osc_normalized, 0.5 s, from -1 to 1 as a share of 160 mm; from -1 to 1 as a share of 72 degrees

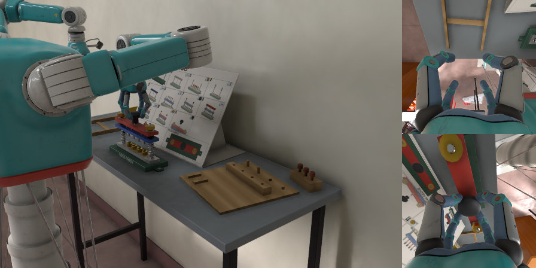R 352 8 148, 0 0 -100, -49 87 0, 36, tips 0 -24 122, 25 0 122, 0 25 122, -24 0 122. L 333 367 219, 0 -1 -100, 70 -71 0, 67, tips 0 40 123, 40 0 123, 0 -40 123, -41 0 123. Base. Camera -266 -1102 506, 59 74 -32, 78 -62 -1

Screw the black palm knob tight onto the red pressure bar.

[0.001, -0.002, -0.001, -0.001, 0.001, -0.098, 0.35, 0.000, -0.091, 0.033, 0.116, 0.019, 0.041, -0.006, 0.123, 0.046, -0.111, 0.019, 0.039, 0.000, 0.000, 0.000, 0.000, 0.000, 0.000, -0.06, 0.000, 0.000, 0.000, 0.000, 0.000, 0.000, 0.000, 0.000, 0.000, 0.000, 0.000, 0.000, 0.000, 0.000, 0.000]
